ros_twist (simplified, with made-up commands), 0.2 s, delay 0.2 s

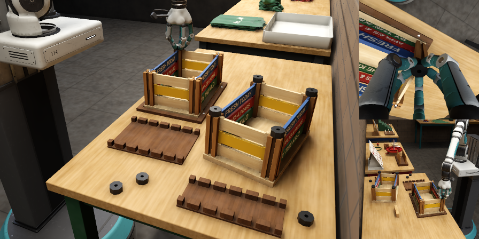R 385 417 162, 0 1 -100, 47 88 1, 25, tips 0 -20 146, 19 -6 146, 13 17 147, -12 16 146, -19 -7 146. Base. Camera 866 -762 558, -32 80 -51, 93 38 0

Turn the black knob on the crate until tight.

twist: {linear: {x: 0.001, y: -0.004, z: 0.000}, angular: {x: 0.03, y: 0.02, z: -1.97}}
gripper: {position: 0.010}
thumb: {thumb_x: 0.000, thumb_y: 0.000, thumb_z: 0.000}
index: {index_x: 0.000, index_y: 0.000, index_z: 0.000}
middle: {middle_x: 0.000, middle_y: 0.000, middle_z: 0.000}
ring: {ring_x: 0.000, ring_y: 0.000, ring_z: 0.000}
little: {little_x: 0.000, little_y: 0.000, little_z: 0.000}
cmd_vel: {linear: {x: 0.000, y: 0.000}, angular: {z: 0.00}}
